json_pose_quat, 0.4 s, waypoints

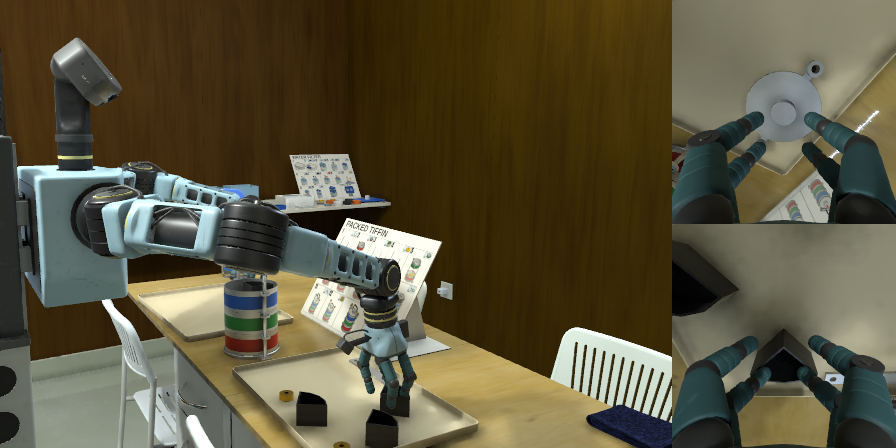R 499 -408 46, 14 -1 -99, 6 100 0, 50, tips 19 -34 131, 19 32 131, -19 22 130, -19 -22 130. L 530 256 84, 0 0 -100, 84 54 0, 40, tips 19 28 131, 19 -28 131, -19 -28 131, -19 28 131. Base. Camera -167 -1255 524, 54 83 -16, 84 -54 1
{"right": {"position": [0.499, -0.408, 0.046], "rotation": [0.071, 0.031, 0.997, -0.002], "gripper": 0.050, "thumb": [0.019, -0.034, 0.131], "index": [0.019, 0.032, 0.131], "middle": [-0.019, 0.022, 0.130], "ring": [-0.019, -0.022, 0.130]}, "left": {"position": [0.530, 0.256, 0.084], "rotation": [0.001, 0.479, 0.878, 0.002], "gripper": 0.040, "thumb": [0.019, 0.028, 0.131], "index": [0.019, -0.028, 0.131], "middle": [-0.019, -0.028, 0.131], "ring": [-0.019, 0.028, 0.131]}, "base": [0.000, 0.000, 0.000]}

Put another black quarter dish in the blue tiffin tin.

{"right": {"position": [0.499, -0.408, 0.063], "gripper": 0.051, "thumb": [0.019, -0.034, 0.132], "index": [0.019, 0.034, 0.131], "middle": [-0.019, 0.034, 0.132], "ring": [-0.019, -0.034, 0.132]}}
